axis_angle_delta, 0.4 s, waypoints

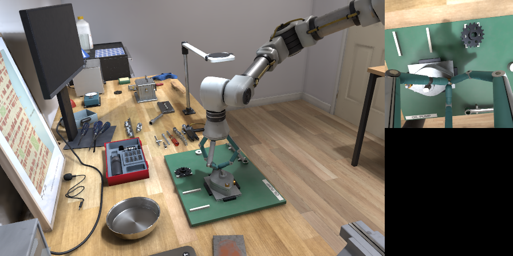R 523 -386 38, 0 0 -100, -62 -78 0, 7, tips 0 -8 165, 10 5 167, -9 5 167. Base. Camera 834 381 605, -26 -86 -43, -95 32 -5

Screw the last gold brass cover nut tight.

position: 0.0 0.0 0.0; rotation: 0.01 0.00 1.00 14.0; gripper: 0.9; thumb: 0.0 -0.2 0.0; index: 0.1 0.0 0.0; middle: -0.2 0.1 0.0
